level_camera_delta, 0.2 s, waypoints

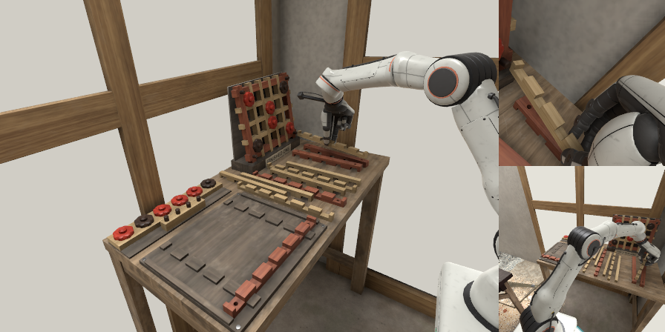R 312 442 1120, 0 100 0, 48 0 88, 11, tips 31 49 176, 34 86 179, 9 76 175, -14 61 79, -31 59 72. Base. Camera 524, -2 44 90, 100 6 0

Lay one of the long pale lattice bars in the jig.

R474500453498487500489t492531488i497478492m499495498r500500500l501500500 B500500500
